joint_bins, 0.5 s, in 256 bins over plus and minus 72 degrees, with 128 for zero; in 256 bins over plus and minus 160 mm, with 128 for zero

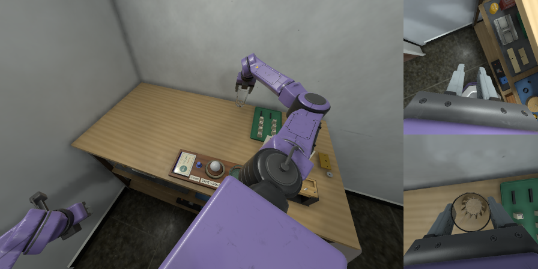R joints 101 98 79 70 47 84 19, 379 -799 159, 16 -39 -90, -92 -39 0, 67. L joints 101 46 65 122 43 73 51, 484 119 92, 40 -9 -91, -23 -97 0, 28. Torso joints 723. Base. Head -51 50. Camera 98 -60 653, 40 -49 -77, -78 -63 0

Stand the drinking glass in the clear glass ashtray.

129 129 130 129 125 132 126 155 128 128 128 128 128 128 128 76 128 128 128 128 128 128
